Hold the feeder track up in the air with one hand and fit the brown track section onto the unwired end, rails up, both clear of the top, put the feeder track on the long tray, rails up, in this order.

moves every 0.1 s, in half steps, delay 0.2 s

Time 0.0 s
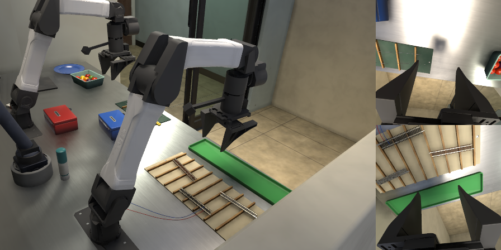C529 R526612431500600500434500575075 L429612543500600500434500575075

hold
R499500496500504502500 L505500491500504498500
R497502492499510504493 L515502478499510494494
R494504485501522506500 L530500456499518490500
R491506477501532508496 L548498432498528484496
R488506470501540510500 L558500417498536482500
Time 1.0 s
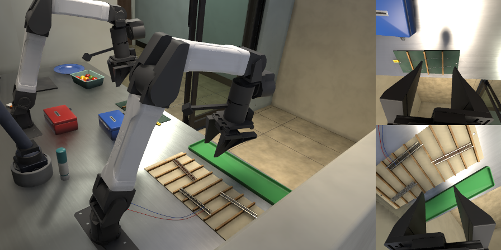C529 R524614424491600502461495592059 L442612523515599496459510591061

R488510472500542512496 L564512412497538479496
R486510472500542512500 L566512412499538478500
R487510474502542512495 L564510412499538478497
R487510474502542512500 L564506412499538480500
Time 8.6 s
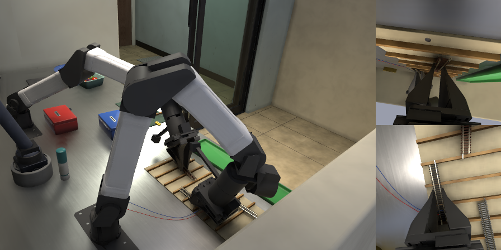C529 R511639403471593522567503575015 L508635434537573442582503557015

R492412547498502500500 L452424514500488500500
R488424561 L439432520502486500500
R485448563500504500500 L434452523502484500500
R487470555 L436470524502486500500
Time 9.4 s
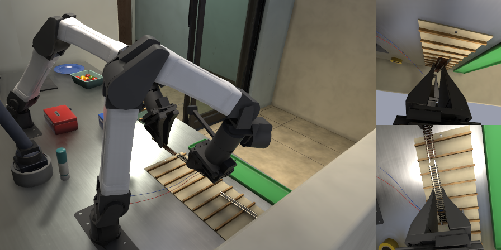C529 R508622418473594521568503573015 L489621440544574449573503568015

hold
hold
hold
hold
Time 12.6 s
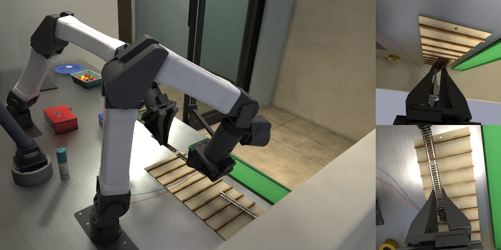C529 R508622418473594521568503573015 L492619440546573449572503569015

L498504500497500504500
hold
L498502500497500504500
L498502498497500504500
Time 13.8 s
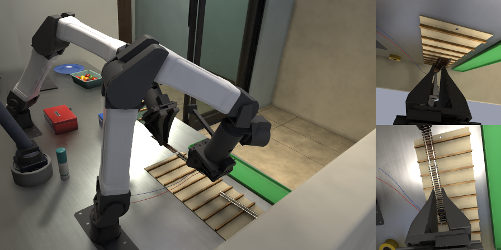C529 R508622418473594521568503573015 L492620440545573448572505569015

hold
hold
R497500506
R495502507
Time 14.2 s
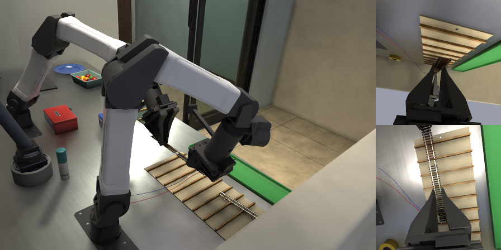C529 R508622418473594521568503573015 L492620440545573448572505569015

hold
R497500504
hold
hold
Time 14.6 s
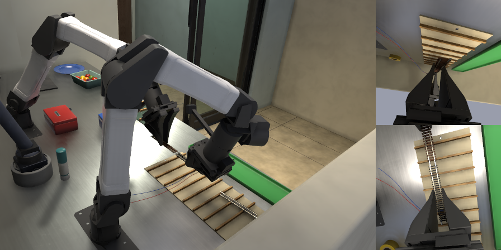C529 R508623419473594521568503573015 L492620440545573448572505569015

hold
hold
hold
hold
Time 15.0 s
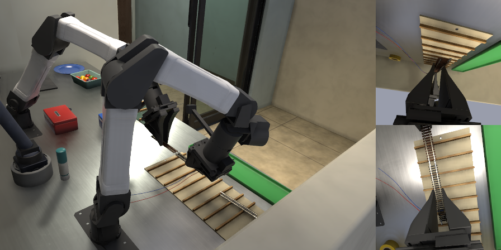C529 R508623419473594521568503573015 L492620440545573448572505569015

hold
hold
hold
hold
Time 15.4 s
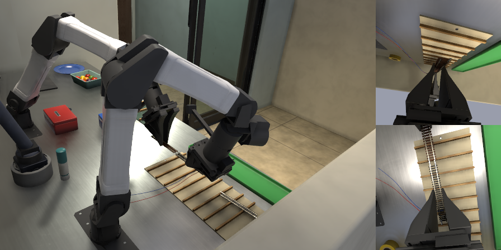C529 R508623419473594521568503573015 L492620440545573448572505569015

hold
hold
hold
hold
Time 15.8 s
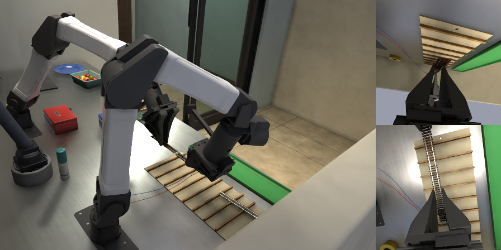C529 R508623419473594521568503573015 L492620440545573448572505569015

hold
hold
hold
hold
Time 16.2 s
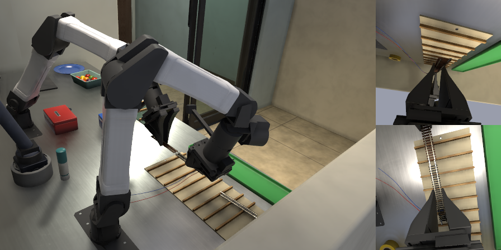C529 R508623419473594521568503573015 L492620440545573448572505569015

hold
hold
hold
hold
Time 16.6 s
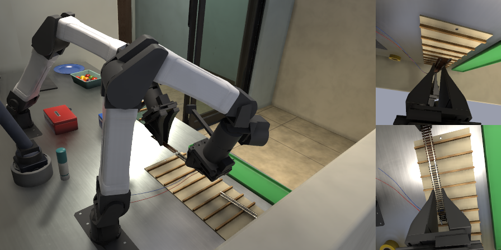C529 R508623419473594521568503573015 L492620440545573448572505569015

hold
hold
hold
hold
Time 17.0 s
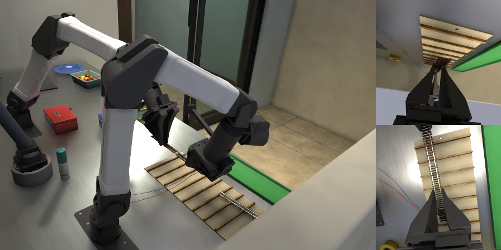C529 R508623419473594521568503573015 L492620440545573448572505569015

hold
hold
hold
hold
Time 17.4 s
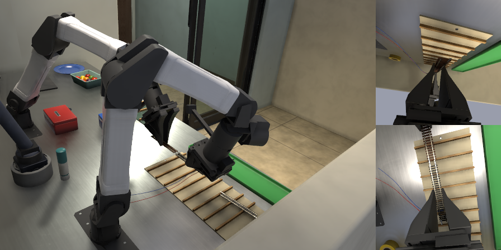C529 R508623419473594521568503573015 L492620440545573448572505569015

R500496500
R500494498
hold
R500496500
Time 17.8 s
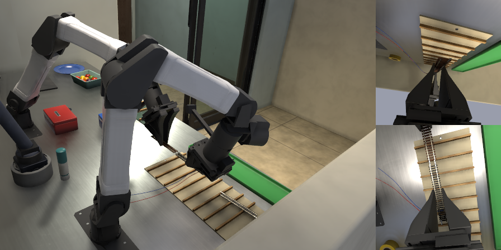C529 R508622418473594521568503573015 L492620440545573448572505569015

hold
hold
hold
hold
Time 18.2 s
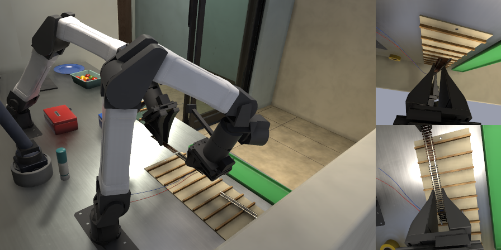C529 R508622418473594521568503573015 L492620440545573448572505569015

hold
hold
hold
hold
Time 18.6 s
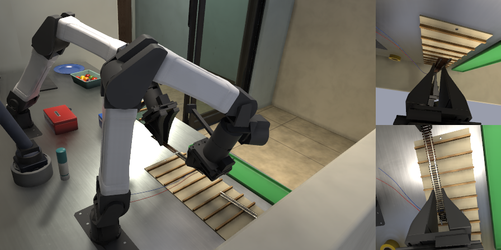C529 R508622418473594521568503573015 L492620440545573448572505569015

hold
hold
hold
hold
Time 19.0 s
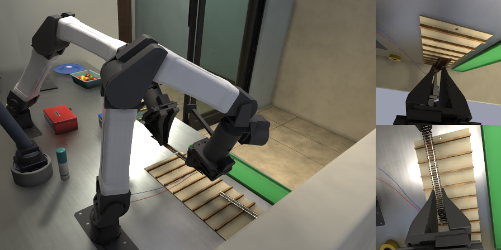C529 R508622418473594521568503573015 L492620440545573448572505569015

hold
hold
hold
hold
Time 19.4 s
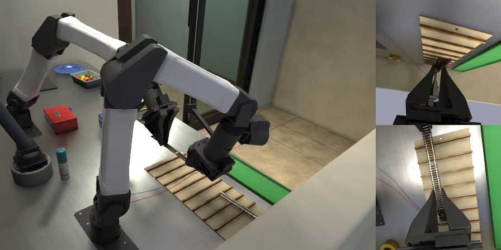C529 R508622418473594521568503573015 L492620440545573448572505569015

hold
hold
hold
hold
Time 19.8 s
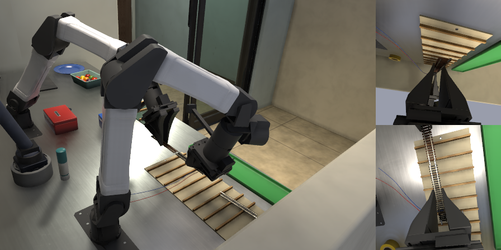C529 R508622418473594521568503573015 L492620440545573448572505569015

hold
hold
hold
hold
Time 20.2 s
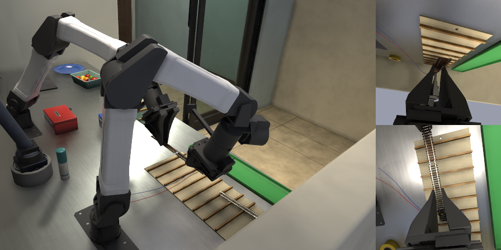C529 R508622418473594521568503573015 L492620440545573448572505569015

hold
hold
hold
hold
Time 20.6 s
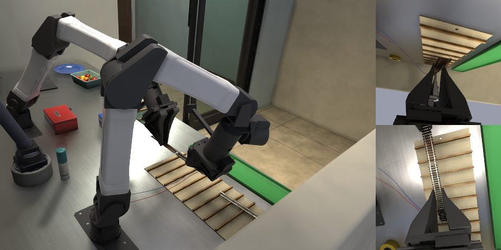C529 R508622418473594521568503573015 L492620440545573448572505569015

hold
hold
hold
hold
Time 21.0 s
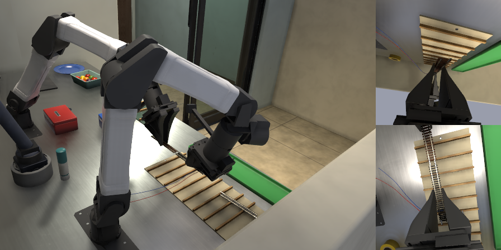C529 R508622418473594521568503573015 L492620440545573448572505569015

hold
hold
hold
hold
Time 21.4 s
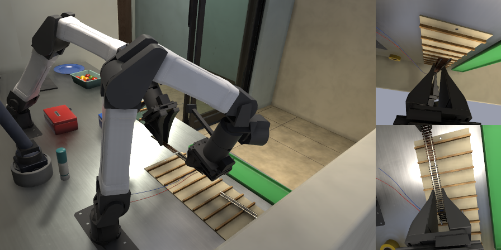C529 R508622418473594521568503573015 L492620440545573448572505569015

hold
hold
hold
hold
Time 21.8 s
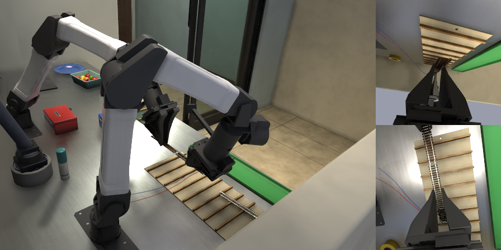C529 R508622418473594521568503573015 L492620440545573448572505569015

hold
hold
hold
hold
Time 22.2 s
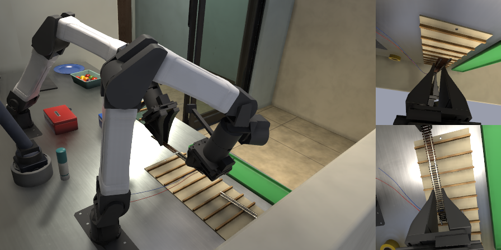C529 R508622418473594521568503573015 L492620440545573448572505569015

hold
hold
hold
hold
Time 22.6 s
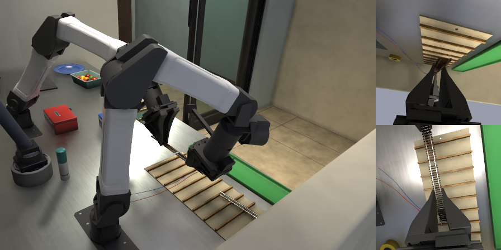C529 R508622418473594521568503573015 L492620440545573448572505569015

hold
hold
hold
R499502504
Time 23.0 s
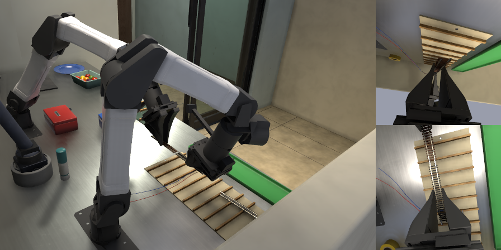C529 R508622418473594521568503573015 L492620440545573448572505569015

R499504506
R499504506
hold
hold
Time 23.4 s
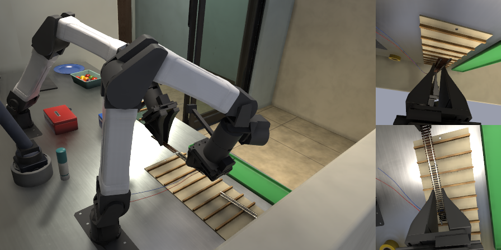C529 R508623419473594521568503573015 L492620440545573448572505569015

hold
hold
hold
hold
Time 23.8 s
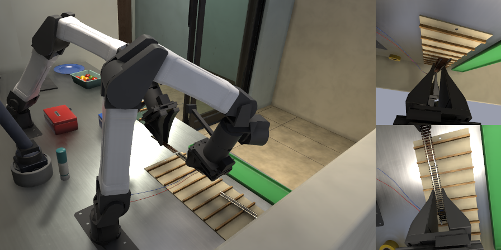C529 R508623419473594521568503573015 L492620440545573448572505569015

hold
hold
hold
hold
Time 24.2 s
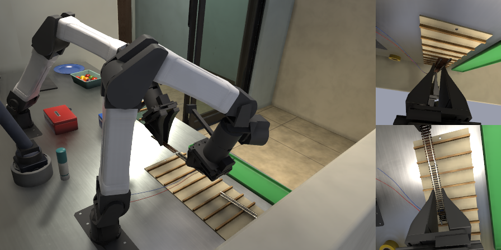C529 R508623419473594521568503573015 L492620440545573448572505569015

hold
hold
hold
hold
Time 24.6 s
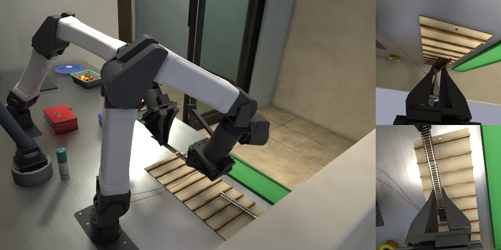C529 R508623419473594521568503573015 L492620440545573448572505569015

hold
hold
hold
hold
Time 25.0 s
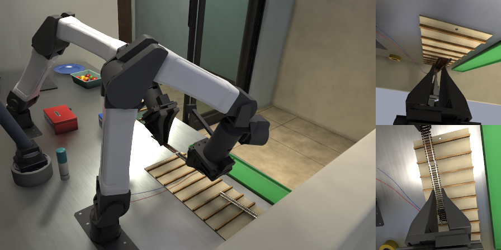C529 R508623419473594521568503573015 L492620440545573448572505569015

hold
hold
hold
hold
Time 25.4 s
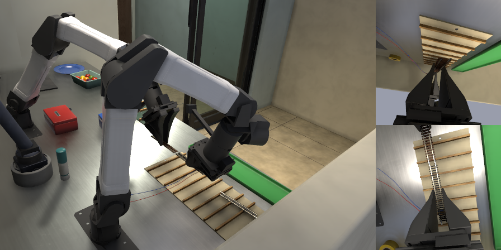C529 R508623419473594521568503573015 L492620440545573448572505569015

hold
R500498500
R501496496
R498496498
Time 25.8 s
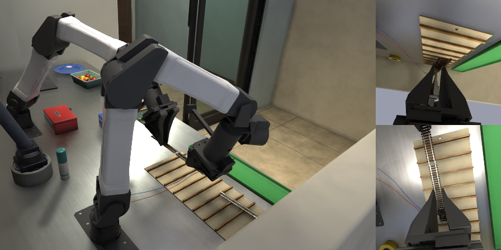C529 R508622419473594521568503573015 L492620440545573448572505569015

hold
hold
hold
hold
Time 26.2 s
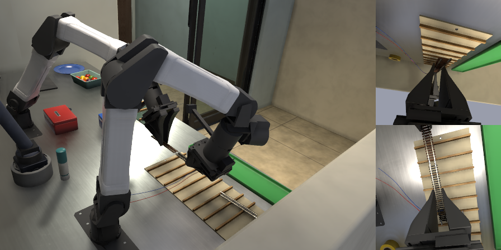C529 R508622418473594521568503573015 L492620440545573448572505569015

hold
hold
hold
hold
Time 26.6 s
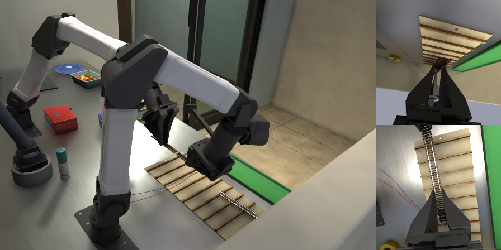C529 R508622418473594521568503573015 L492620440545573448572505569015

hold
hold
hold
hold
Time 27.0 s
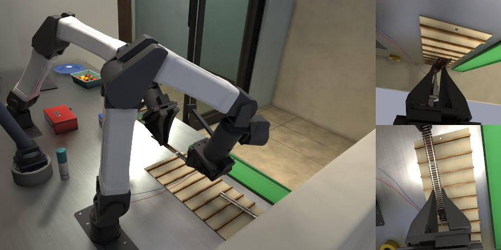C529 R508622418473594521568503573015 L492620440545573448572505569015

hold
hold
hold
hold
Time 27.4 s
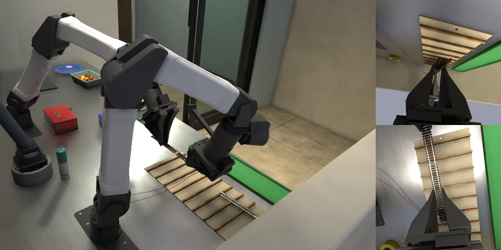C529 R508622418473594521568503573015 L492620440545573448572505569015

hold
hold
hold
R498500502
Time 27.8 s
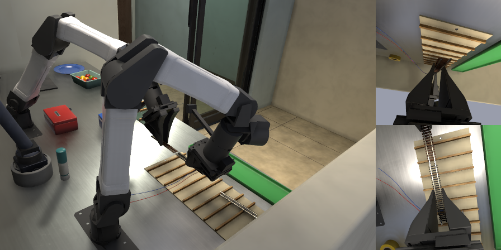C529 R508622418473594521568503573015 L492620440545573448572505569015

R497500506
hold
R499500504
hold
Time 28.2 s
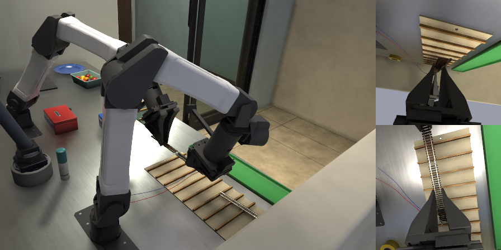C529 R508622419473594521568503573015 L492620440545573448572505569015

hold
hold
hold
hold
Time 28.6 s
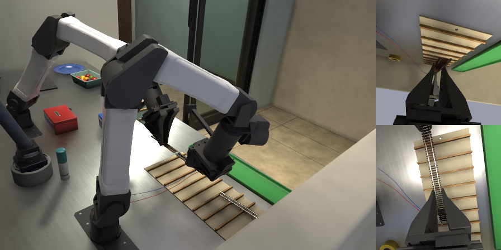C529 R508622419473594521568503573015 L492620440545573448572505569015

hold
hold
hold
hold
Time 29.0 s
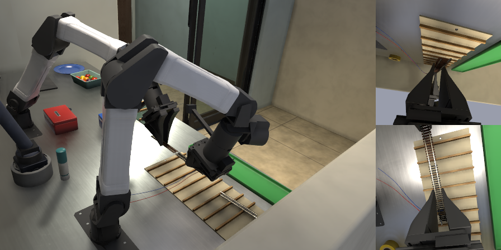C529 R508623419473594521568503573015 L492620440545573448572505569015

hold
hold
hold
hold
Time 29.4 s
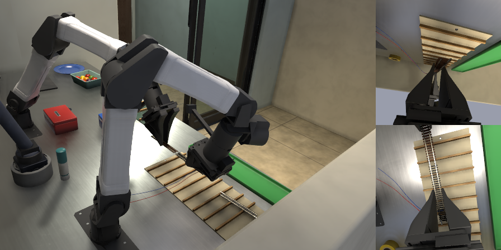C529 R508623419473594521568503573015 L492620440545573448572505569015

hold
hold
hold
R500498502
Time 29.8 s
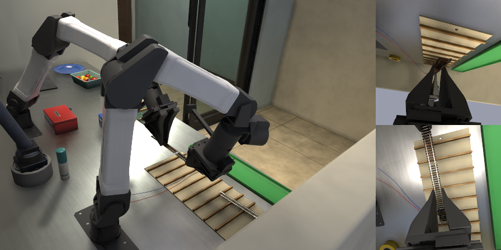C529 R508623419473594521568503573015 L492620440545573448572505569015

R498496502
hold
hold
hold
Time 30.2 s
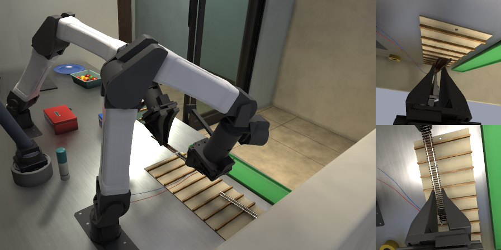C529 R508622419473594521568503573015 L492620440545573448572505569015

hold
hold
hold
hold
